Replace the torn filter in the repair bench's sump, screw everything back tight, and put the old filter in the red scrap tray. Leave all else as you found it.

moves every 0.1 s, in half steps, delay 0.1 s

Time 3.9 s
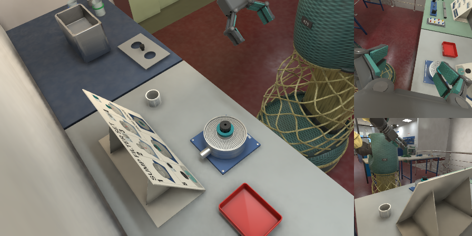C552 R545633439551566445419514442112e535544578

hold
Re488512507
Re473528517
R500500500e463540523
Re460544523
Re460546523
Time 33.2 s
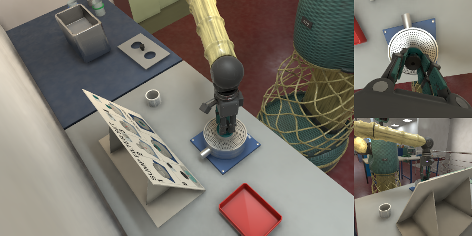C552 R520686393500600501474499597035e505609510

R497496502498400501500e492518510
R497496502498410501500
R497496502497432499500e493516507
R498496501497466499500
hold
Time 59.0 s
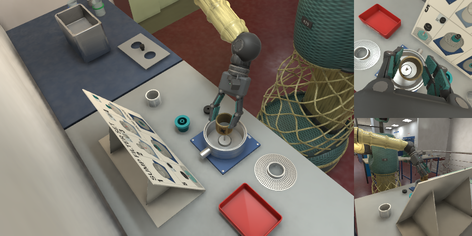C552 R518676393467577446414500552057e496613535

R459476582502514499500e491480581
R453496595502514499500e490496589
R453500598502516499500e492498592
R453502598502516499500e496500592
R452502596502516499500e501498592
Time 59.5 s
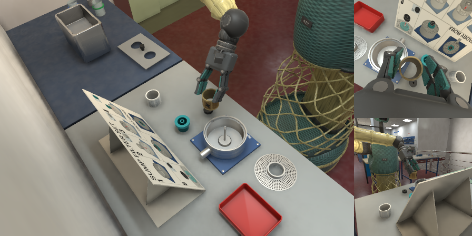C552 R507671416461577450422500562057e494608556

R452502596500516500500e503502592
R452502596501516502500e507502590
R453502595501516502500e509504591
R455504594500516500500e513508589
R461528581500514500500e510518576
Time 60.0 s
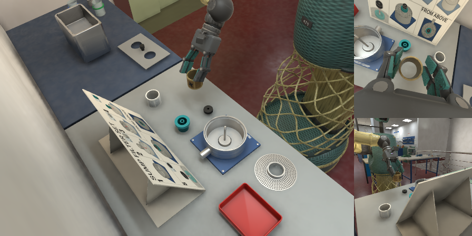C552 R494671442454577456431500573057e495609581

R468558562500512500500e504534552
R480584536e496550524
R492592517501504502500e490554506
R498590508e490550495
R499576503500500500500e492544491
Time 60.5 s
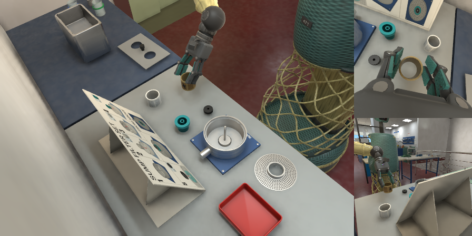C552 R488690455450577460437500578057e496619594

R500554500e494532499
R500532500
R500516500
R502508499
R502506499
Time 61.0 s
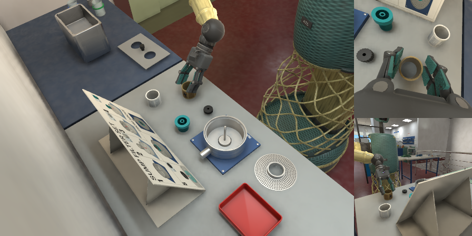C552 R488701455450577460437500578057e494626593

hold
R500502500
hold
hold
R500502500500500500515
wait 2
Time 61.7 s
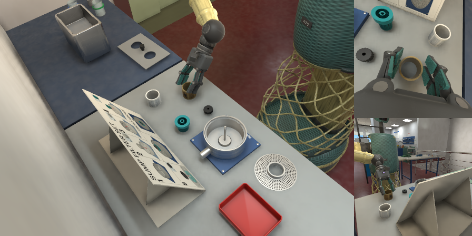C552 R488701455450577460437500578062e494627592

hold
R500488500
R500468500
R490448499e505474508
R466434495500502500500e507470503
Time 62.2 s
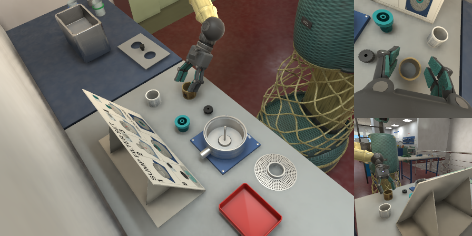C552 R487697455450577460437500578072e495624593

R440438490500506500500e505470504
R416456486498508501500e502480496
R403478485498508501500e498496489
R401492484499506503500e496500486
R414506487499506503500e495506484
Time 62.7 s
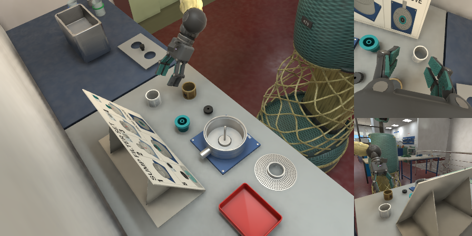C552 R467685452448576462442500581072e495619592

R445518492e494516487
R471524495
R489518497498502501500
R499510498
R503504501
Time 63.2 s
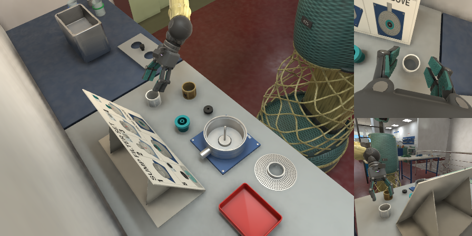C552 R456690451446576463444501583072e494622589

hold
hold
hold
R492514495
R485530491
R478540488e494522483
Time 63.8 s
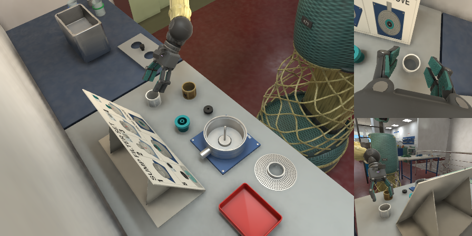C552 R455691450446576463444500583072e494622589

R478540488e493530485
R485532491
R492522495
R496514498
R499506498
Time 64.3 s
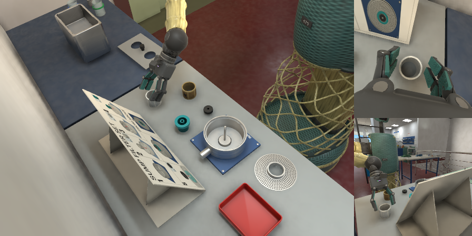C552 R451700448446576463444500583072e493628585

R500502500
R500502500
hold
R502500499
hold
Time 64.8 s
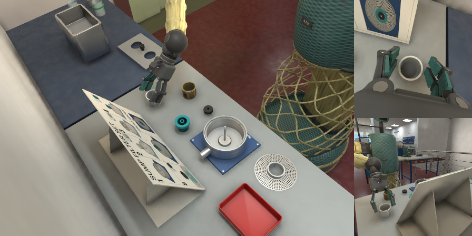C552 R450702448446576463444500583072e492628585

hold
R500498500500500500460
R500500500500500500460
R500500500500500500460
R500500500501500502490
R502496499501500502490
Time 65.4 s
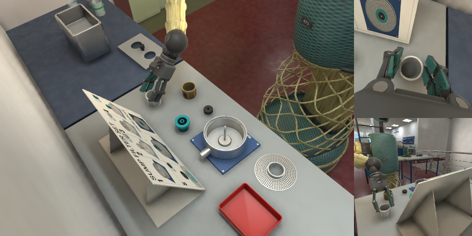C552 R450702448446576463444501583057e492628585

R502478499500500500490
R505454497e503480505
R514428489502498499500e504466500
R528416478502494499500e505454490
R545418463502492499500e503456479
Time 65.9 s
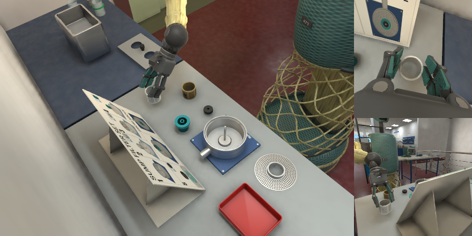C552 R452693447446576463443500582057e493624585

R559432451502490499500e502462468
R569450441502488499500e500468458
R577462435500486500500e500472451
R581472433500484500500e499480449
R584480431501484497500e498484444
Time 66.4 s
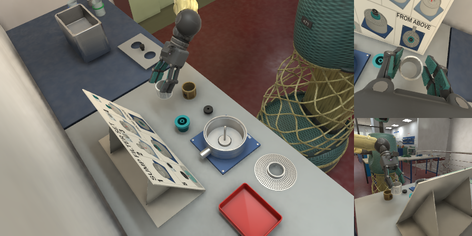C552 R468676433451576458435499576057e494613576

R586486430501484497500e500486439
R586486430500484500500e501488438
R586484430498484501500e503488437
R584484431498484501500e505488436
R584488431500484500500e505490433
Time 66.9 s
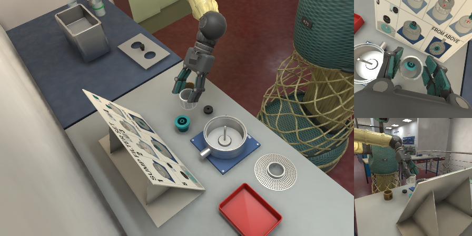C552 R491671414458577452425500566057e494609559

R584490431499484498500e509490431
R583494432497484499500e510496433
R577498438498486501500e509502435
R558508452498488501500e508506448
R540514466498492501500e504508465
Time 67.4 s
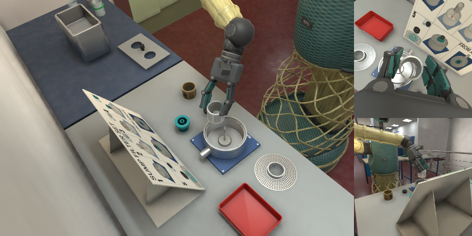C552 R513669396465576446416500554057e496607540

R521514485
R507510496
hold
R500502500
hold
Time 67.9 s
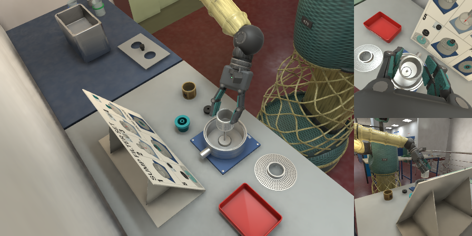C552 R519672391466576444414500551057e497609535

hold
hold
R503518501
R503538501e495524496
R502552499e492536495
R500560500e492538495
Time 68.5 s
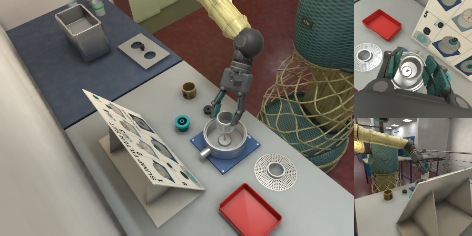C552 R519676391466576444414500551057e496611534

R500562500e495536492
R500562500e494536494
R500552500e496534493
R500542500e497526495
R500528500e498518497
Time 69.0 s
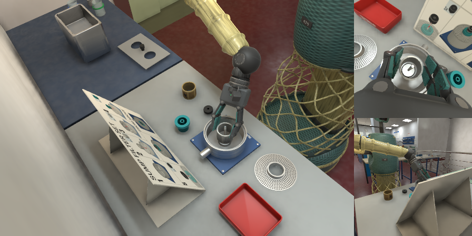C552 R519692391466576444414500551057e495621532

R503518501
R503512501
R500508500
hold
R500502500
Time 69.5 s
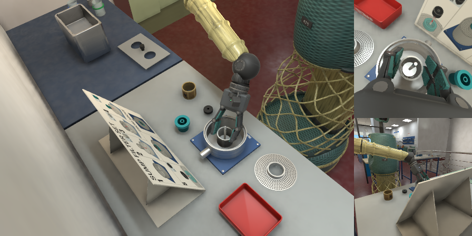C552 R519697391466576444414500551057e494624531

hold
hold
R500502500500500500515
hold
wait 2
R500488500
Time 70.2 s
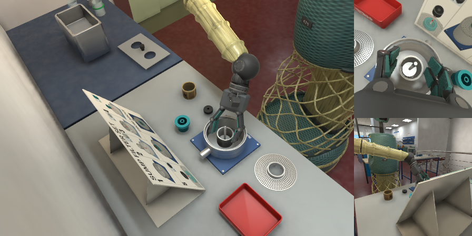C552 R519698391467576444414500551072e494624532

R500468500e502480503
R505446497500498500500e503470505
R516426492e507456500
R534430479500494500500e513456483
R559448463502490499500e516470462
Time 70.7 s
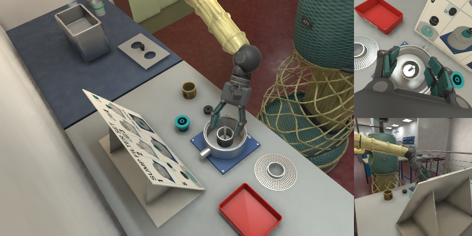C552 R520687391467576443414500551072e495618532

R578472451503486501500e521482442
R587490446500486500500e523492434
R588498445498486501500e523500431
R589500447498484501500e527502429
R586512449500486500500e526510432
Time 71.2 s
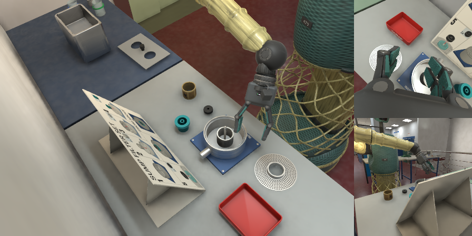C552 R540680378474576440408500540072e501613517

R578528451500486500500e525520435
R563550461497488499500e520532445
R539570476497494499500e510544463
R520570490e504546476
R508554497500498500500e500538488
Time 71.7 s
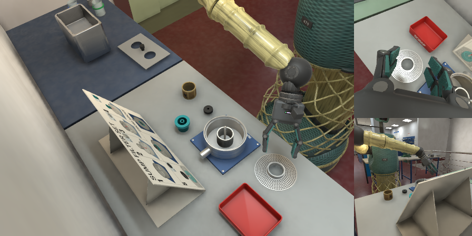C552 R559690367480576438405500530072e507619501

R502532499e498524497
R503518501
R500506500
R500502500
hold
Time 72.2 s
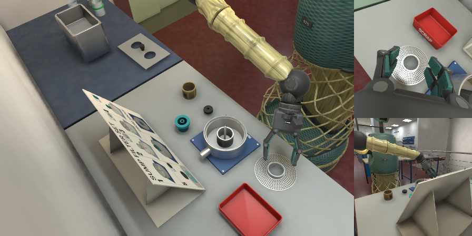C552 R560699366480575437404500529072e507625499

hold
R498516489
R493532478
R491540475e507530481
R493536481e503534489
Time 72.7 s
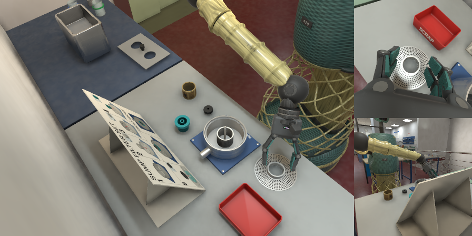C552 R559703363480576438404500529072e508627497

R496524490e501520494
R500512496
R502506499
hold
hold
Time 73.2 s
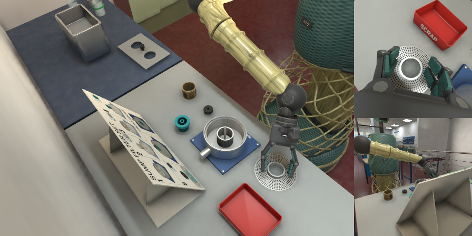C552 R558708361480576437404500529072e508632495

R500500500
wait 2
R500500500500500500460
R500500500500500500460
R500500500500500500460
R500500500500500500460
R500500500500500500490
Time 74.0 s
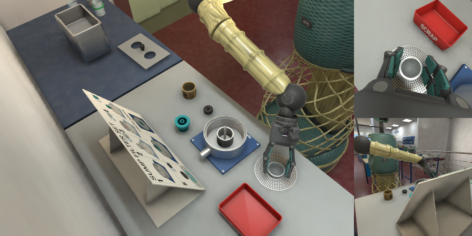C552 R558708361480576437404500529056e508632495

R500500500500500500490
R500488500500500500490
R500466500e497484507
R494440506e495464515
R485418514500504500500e493448523
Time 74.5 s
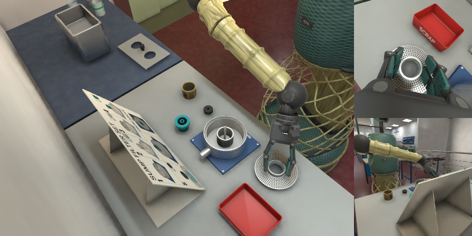C552 R558704361481576437404500529055e508630496

R471410525500506500500e488440538
R454416536500508500500e482444551
R439432545502510499500e479454560
R428444554502512499500e475464570
R420458561500514500500e474474575
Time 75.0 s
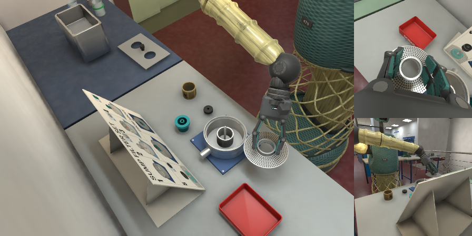C552 R546683370476576439407500536055e504616507

R417468564500514500500e475480577
R417478564500514500500e478486575
R419486562500514500500e480490574
R430494553500514500500e484496562
R449506539501510502500e489502542
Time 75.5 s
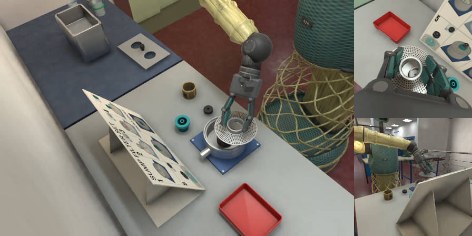C552 R524676387469575442412501548055e498611528

R473514521501506502500
R490512506
R498508501
hold
hold
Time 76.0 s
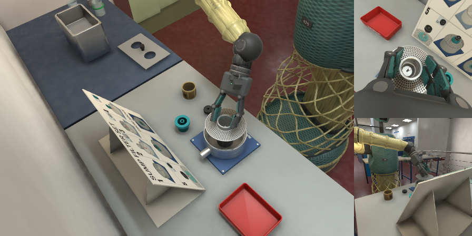C552 R519679392466576444414500551055e496612534

hold
R502518499
R500538500e495526496
R500548500e493534497
R500546500e496530493
R502534499e497522495
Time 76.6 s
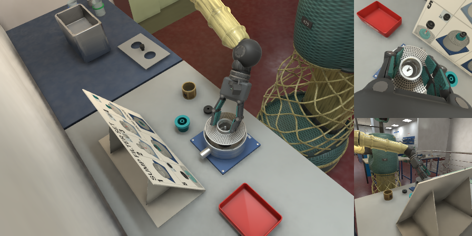C552 R519686392466576444414500551055e495617533

R503520501
R501514502
R500508500
R500504500
hold
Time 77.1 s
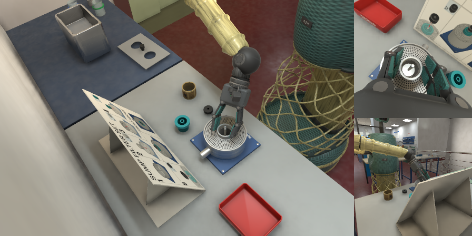C552 R519692392466575444414500551055e495620532

hold
R500502500500500500517
hold
hold
hold
